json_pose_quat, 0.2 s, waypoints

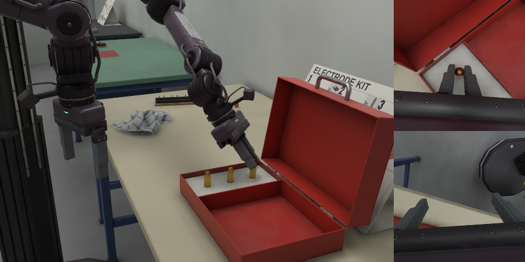R 336 -337 992, 0 0 -100, -87 50 0, 110. L 621 -58 899, 59 -7 -81, -14 -99 -2, 15. Base. Camera 747 -990 1333, -26 90 -35, 96 27 -1
{"right": {"position": [0.336, -0.337, 0.992], "rotation": [0.001, -0.502, 0.865, 0.001], "gripper": 0.110}, "left": {"position": [0.621, -0.058, 0.899], "rotation": [0.015, 0.948, -0.071, 0.310], "gripper": 0.015}, "base": [0.000, 0.000, 0.000]}

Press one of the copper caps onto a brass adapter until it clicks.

{"right": {"rotation": [0.001, -0.502, 0.865, 0.000]}, "left": {"position": [0.622, -0.058, 0.899], "rotation": [0.015, 0.948, -0.071, 0.309], "gripper": 0.034}}
